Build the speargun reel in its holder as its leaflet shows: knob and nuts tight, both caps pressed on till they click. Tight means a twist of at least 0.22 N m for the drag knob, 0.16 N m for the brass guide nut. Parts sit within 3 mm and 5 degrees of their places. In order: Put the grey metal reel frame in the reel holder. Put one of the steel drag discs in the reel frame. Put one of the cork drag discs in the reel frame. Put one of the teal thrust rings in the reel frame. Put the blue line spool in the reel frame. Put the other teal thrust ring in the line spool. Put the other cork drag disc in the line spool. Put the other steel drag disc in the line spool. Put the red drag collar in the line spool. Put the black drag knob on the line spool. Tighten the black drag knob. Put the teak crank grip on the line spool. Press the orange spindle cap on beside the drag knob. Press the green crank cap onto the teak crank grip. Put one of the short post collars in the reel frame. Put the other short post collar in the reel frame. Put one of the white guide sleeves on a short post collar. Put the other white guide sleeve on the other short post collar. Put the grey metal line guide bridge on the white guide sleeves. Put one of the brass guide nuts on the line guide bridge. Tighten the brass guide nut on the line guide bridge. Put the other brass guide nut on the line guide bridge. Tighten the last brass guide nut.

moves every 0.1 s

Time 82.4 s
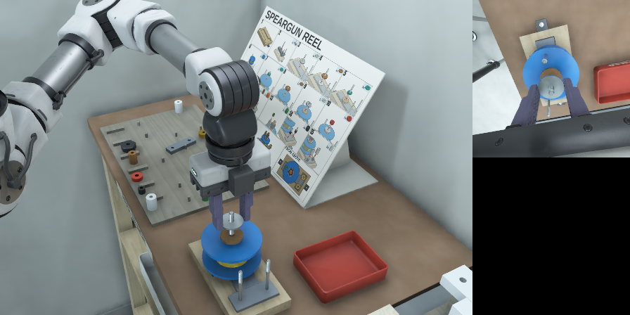C536 R498636390501600500590499545037e442578463

R500520500500500500515
R499510500500500500507
R500503500
hold
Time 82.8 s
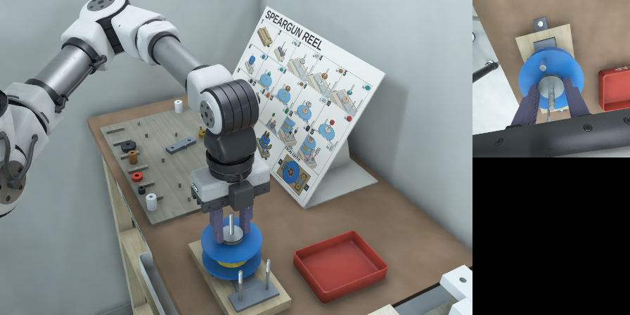C536 R498641390501600500590499545037e443581463

hold
hold
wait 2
R500486500
R499471501500500500491
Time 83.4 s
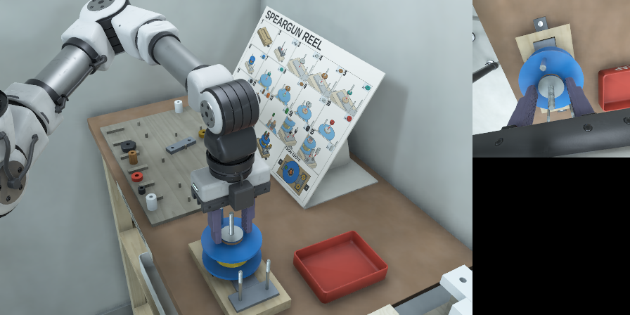C536 R498640390501600500590499545044e443580463

R497460504
R492463509
R481479523
R469499536
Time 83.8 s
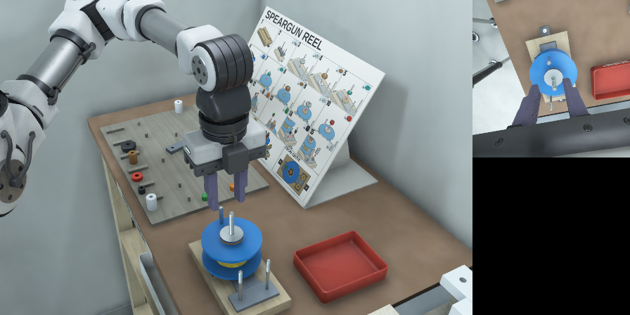C536 R495626395501600500590499544035e435575464

R461512546
R459515548
R458515549
R457516549
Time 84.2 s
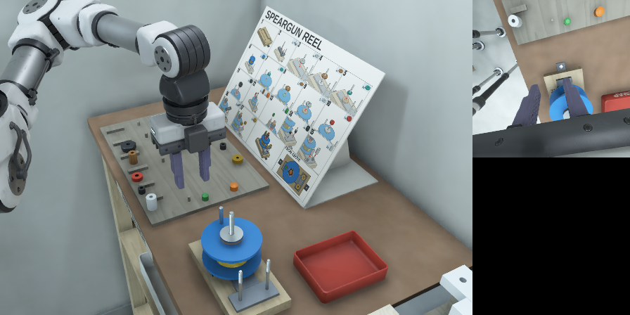C536 R479631414501600499590499545035e408585471

R457516549501499501500
R457516549e426514485
R457515549e428510478
R457515550e434514474
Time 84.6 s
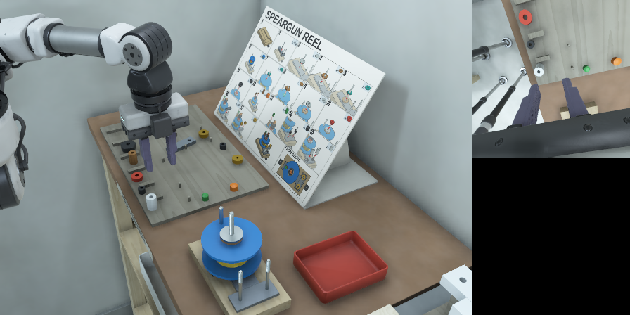C536 R462638434501600500589499545035e378593466

R459517548
R463520544500500501500e452513473
R475523530e467499479
R487524515e483496488
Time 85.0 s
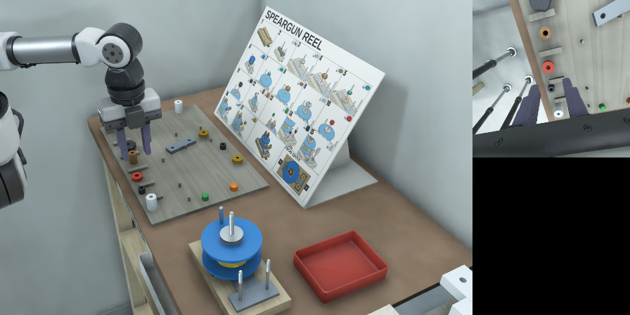C536 R448645451500600499589500545035e358598457

R496516505e494500496
Re500504500
hold
hold
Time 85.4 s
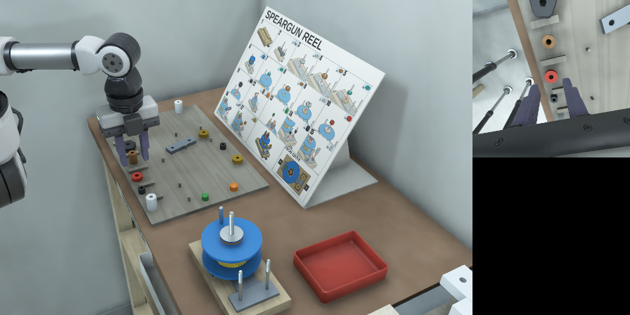C536 R447650453500600500589500545035e357599456

hold
R500513500
R500526500501500500500
R500529499
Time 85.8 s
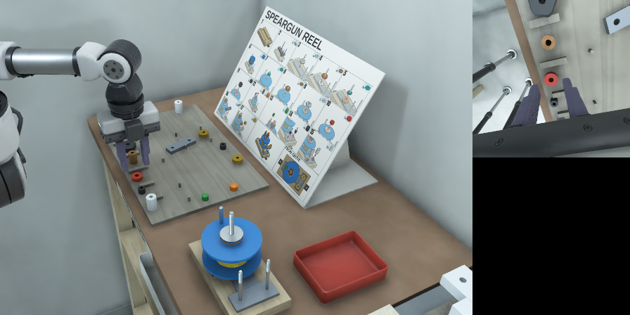C536 R447653453500600500589500545035e357601456

R500522499
R500512499
hold
hold
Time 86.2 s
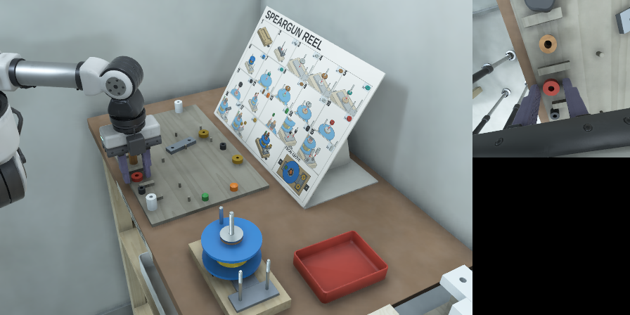C536 R447660452500600501589500545035e357604456

R500500501500500500465
hold
R500500500
hold
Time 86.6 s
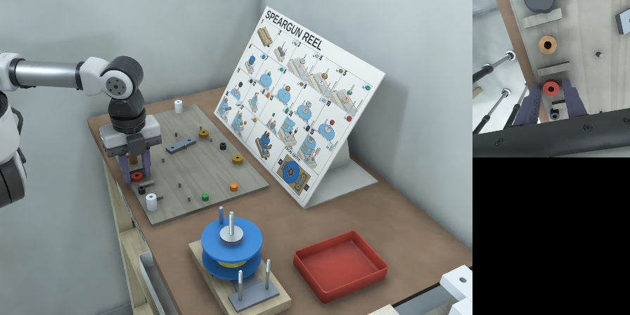C536 R447660453500600501589500545025e357604456

hold
hold
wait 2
R501485500
R503470497
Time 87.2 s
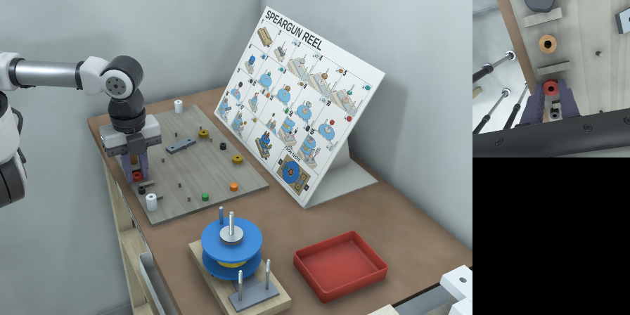C536 R447660453500600501589500545022e357603456

R514463484
R527467470
R537472459
R541475455
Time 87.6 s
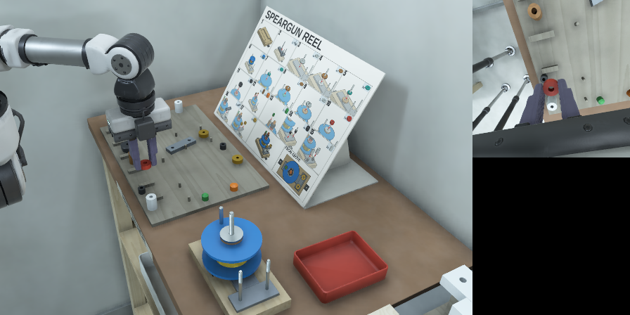C536 R456645442500600501589500545022e368593462

R543477452
R543477452
R544477452
R544477452
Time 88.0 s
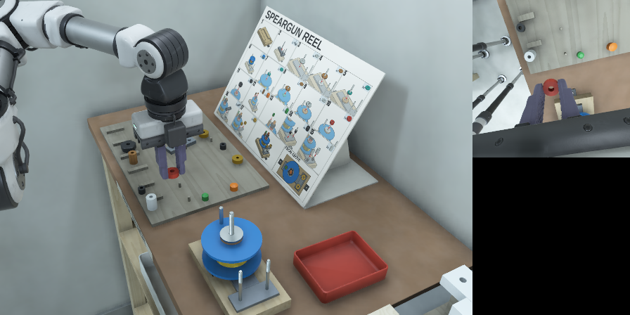C536 R471637425499600501589500545022e396582469

R544477452
R543478452
R542478454e571490490
R538481458e564498489
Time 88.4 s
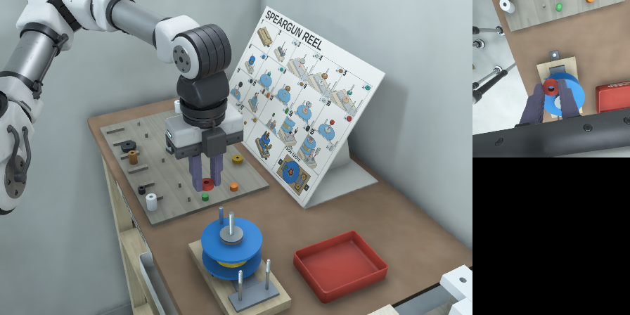C536 R488627405500600501589500545022e425572465

R528493470
R517504482500500499500
R507506492
R502503498
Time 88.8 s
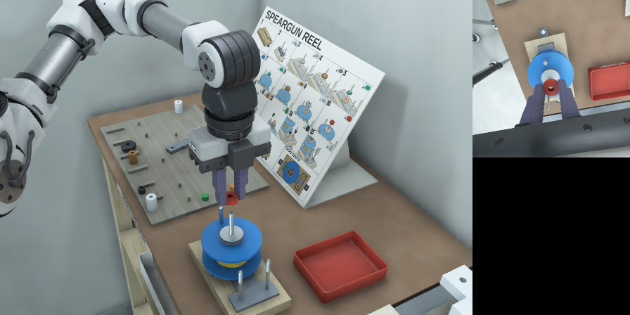C536 R498625393500600501589499545022e438572462

hold
hold
hold
R501505495500501500500
R502510490
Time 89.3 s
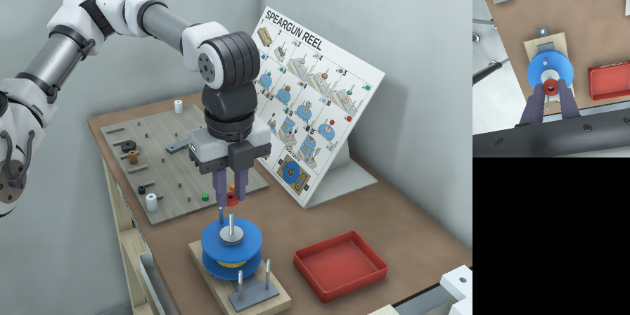C536 R498626393501600501589499545022e439572462

R502512491501501501500
R501510496
R500506500500500500500
hold
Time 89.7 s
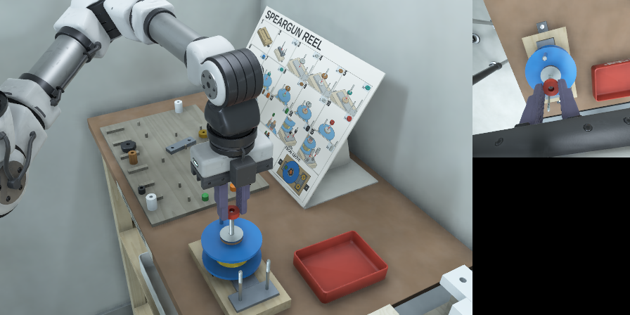C536 R498630391500600502590499544022e442573461

hold
R500500500
hold
R500507500
R500519500
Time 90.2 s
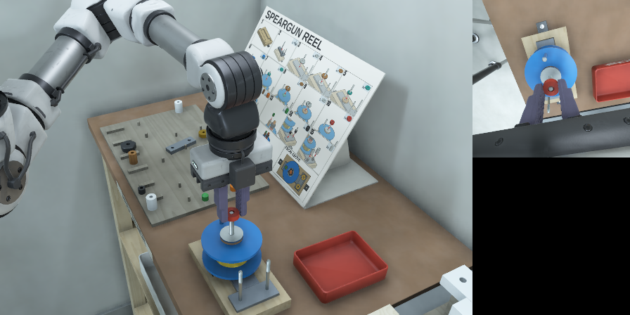C536 R498632391500600501590499544022e442573461

R500526500
R500523500
R500514500500500500514
R500506500500500500509
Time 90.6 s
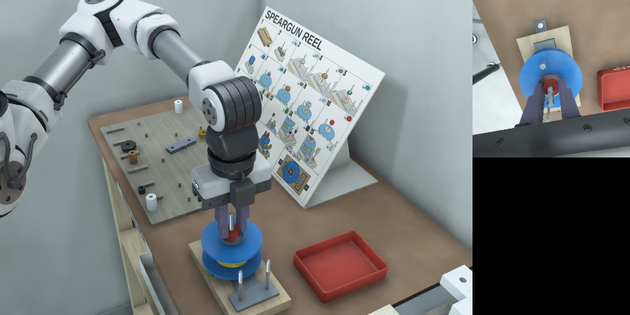C536 R498640391500600501590499544022e443577462

hold
hold
hold
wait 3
R500486500
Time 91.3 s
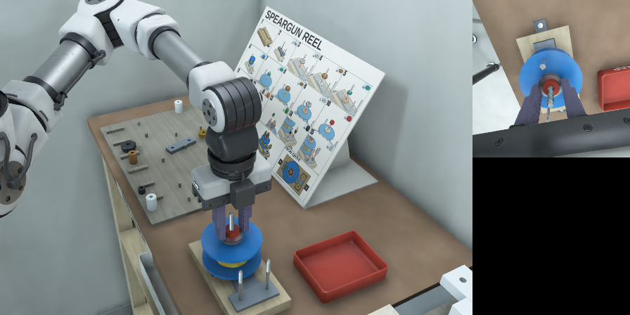C536 R498640391500600501590499544031e443577462

R499472501500500500514
R497463505
R492465512
R482480526
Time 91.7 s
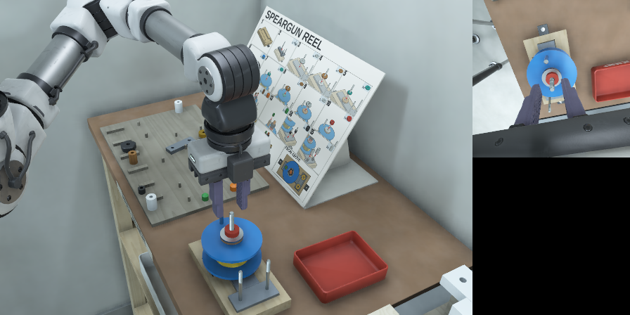C536 R497627393500600501590499544033e439572462

R471498540
R464509549499499500500
R462511551
R462511551
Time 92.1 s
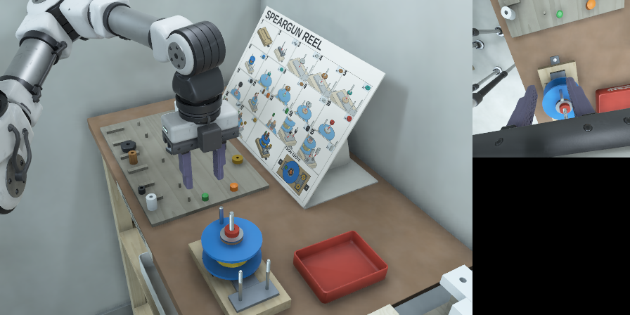C536 R484628411501600500589499545045e415579469

R462511552
R463511552
R462512552500499501500
R463512552e437508483
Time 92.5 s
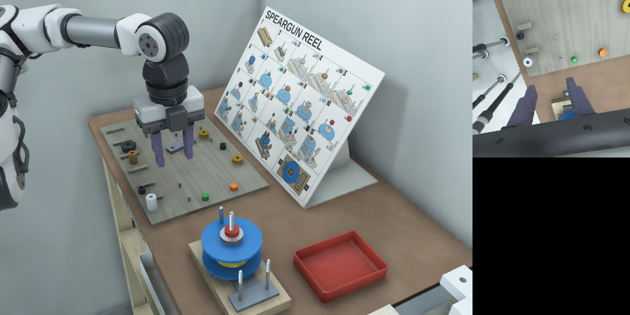C536 R470633432500600500589500545045e388590469

R462511552e440503478
R462511553501499500500
R462511552
R463512553e460504476
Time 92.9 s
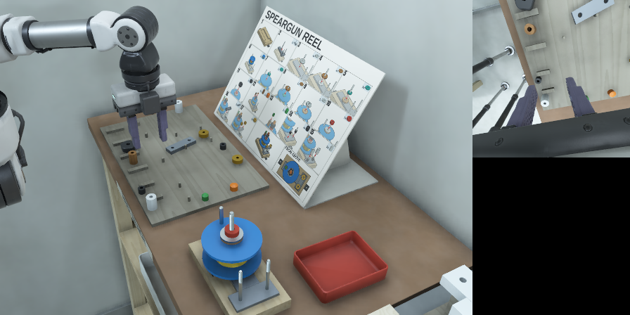C536 R455637454500600500589500546045e365594461

R463511552e466496476
R464513550501499501500e472501480
R467516545500499500500e479511485
R478521531500499500500
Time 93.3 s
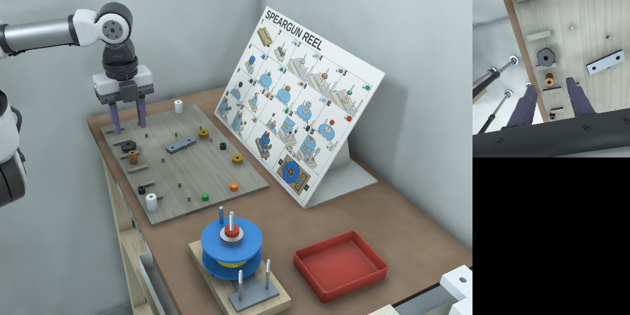C536 R441643474500600500588500547045e353595453

R489522516
R497515505
hold
hold
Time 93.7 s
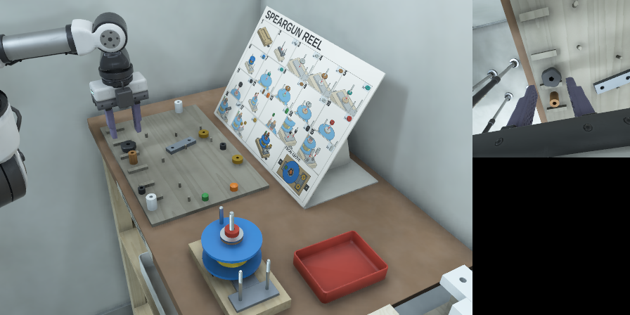C536 R438649478500600500588500547045e351599452

hold
R501512500501501500500
R500524500501502500500
R500527500500502500500
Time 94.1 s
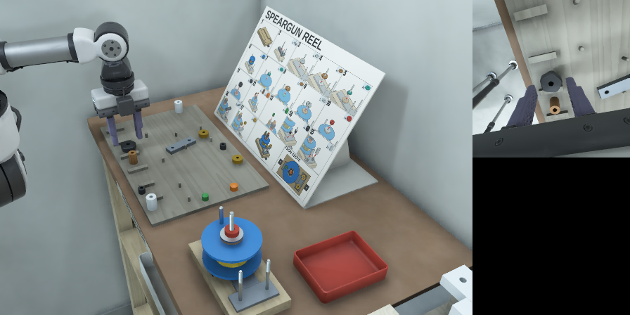C536 R438653478500600501589500546045e351601452

R500520500
R501511500
hold
hold
R499500500500500500460
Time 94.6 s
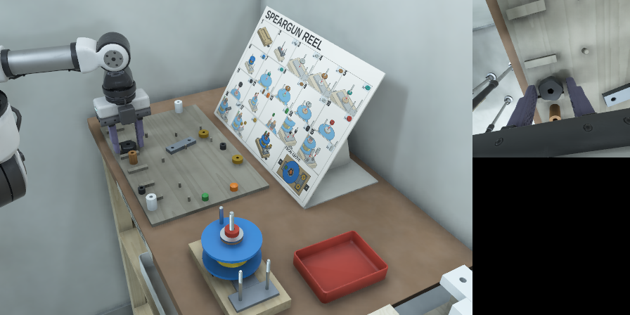C536 R438659478500600500589500546045e351604452

R499500500500500500460
R500500500500500500460
hold
R500500500500500500468
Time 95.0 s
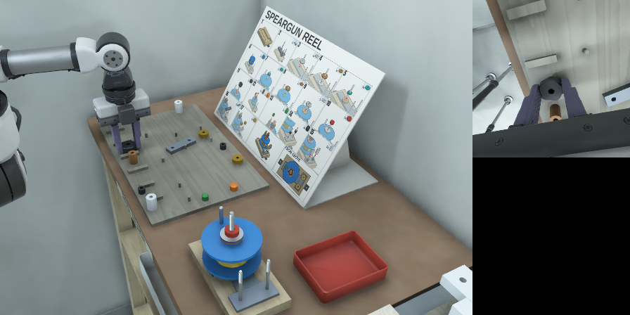C536 R438659478500600500589500546032e351604452

hold
hold
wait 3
R500486500
R502473497500498500500
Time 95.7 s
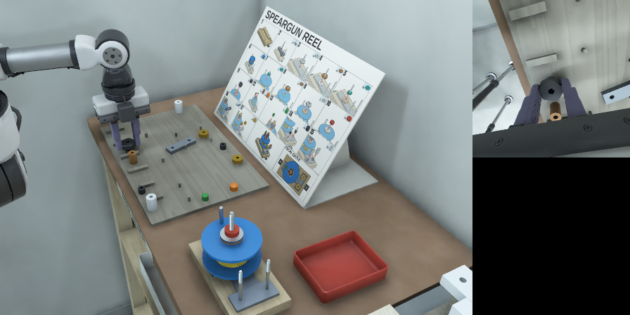C536 R438657478500600500589500546032e351603452

R509467486500490500500
R518471473500481500500
R527477461500471501500
R532481452499465500500
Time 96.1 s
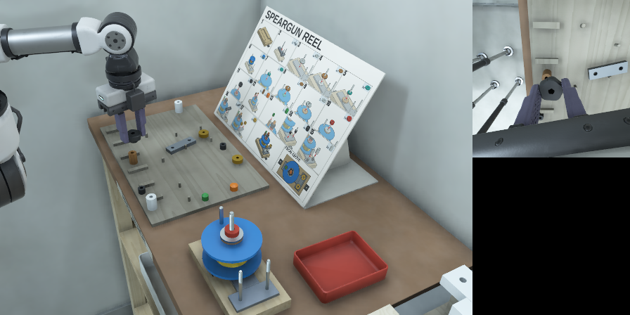C536 R446645466499600501571500570032e355594454

R535484448499462500500
R535484448499462500500
R535484448499462499500
R535484448499462499500
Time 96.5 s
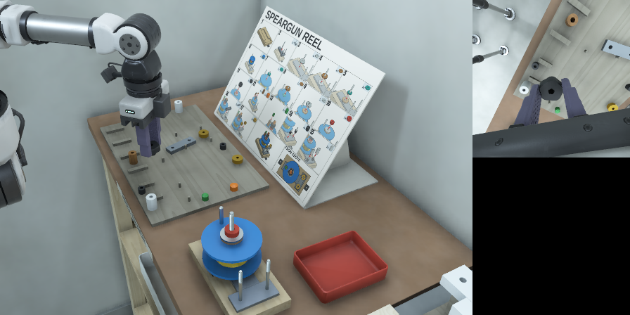C536 R459638445500600501526500597032e368583460

R535484448499462499500e547469511
R535484448499462500500e554481515
R535484448500462500500e560492517
R535484448500461500500e566497516
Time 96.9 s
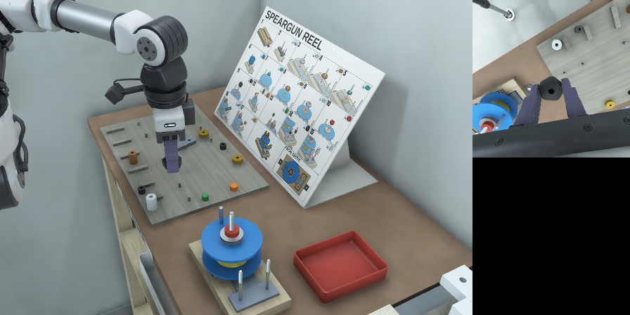C536 R471632426500600500480499598032e389573465

R536485448500461499500e569498511
R535484448499461499500e571497504
R535485448499462500500e575501500
R534484449500462500500e576501493
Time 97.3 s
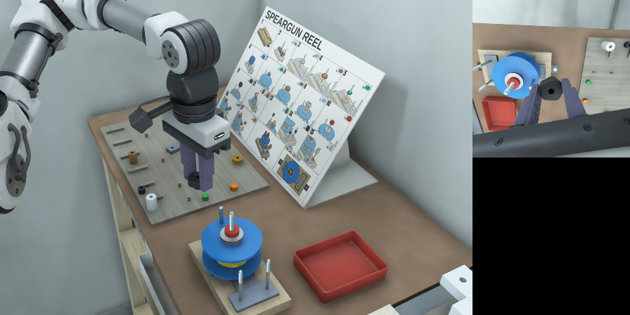C536 R486625402500600500428500570032e418572467

R533486452500464500500e569498486
R529488457500468500500e559498483
R520498469500477499500e541501487
R511507483500487499500
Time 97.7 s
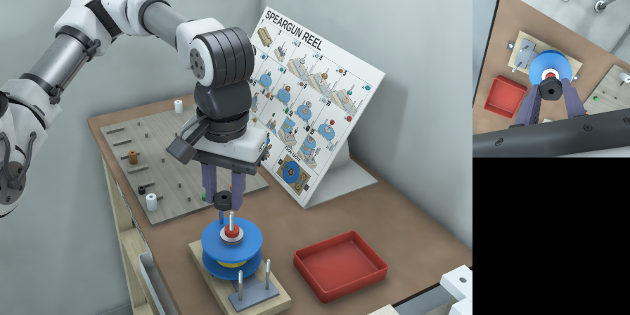C536 R496622387500600501407500537032e442572460

R504508494
R501503498499498500500
hold
hold
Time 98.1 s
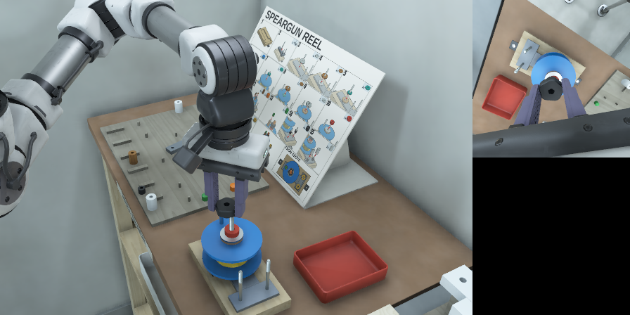C536 R496624386500600500406500534032e444572460

hold
R502503507500499500500
R504506513499498500500
R505508514499498501500
R503508509
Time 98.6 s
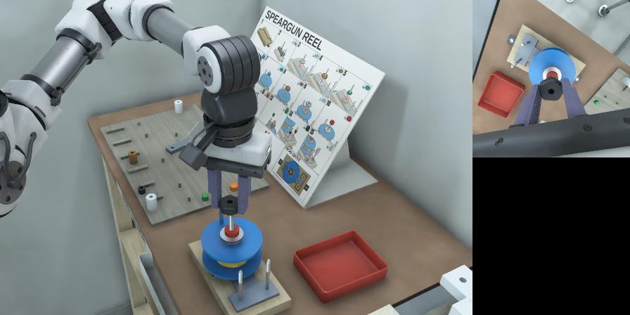C536 R498626389500600499405500533032e442574461

R501508504500499500500
R500507501
R500504501
hold
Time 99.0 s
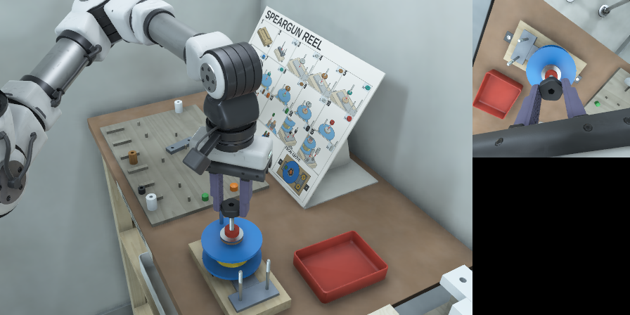C536 R498628390500600499405500532032e441575462

hold
hold
R500510500
R500518500
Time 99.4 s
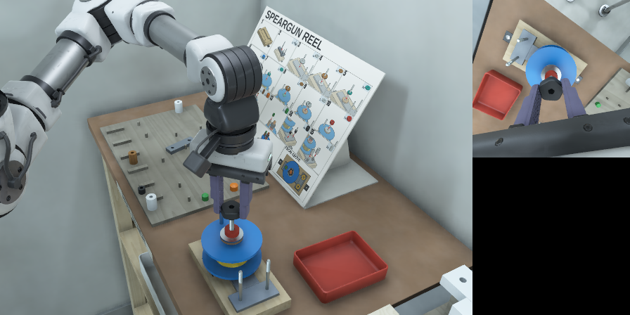C536 R498631391500600499405500532032e441576462

R500519499
R500512499
R500506500
hold
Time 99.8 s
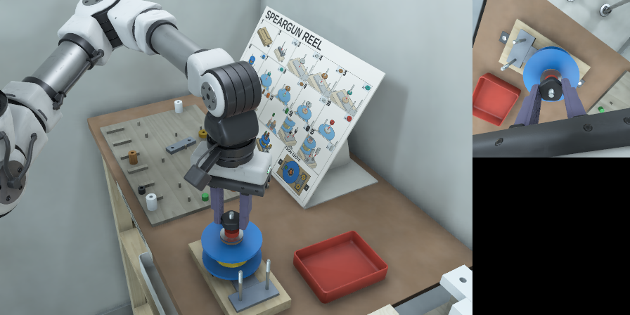C536 R498635390500600499405500532031e442578462

hold
R500502500500523500500
R500501500500546500500e507521504
R501501500500559500500
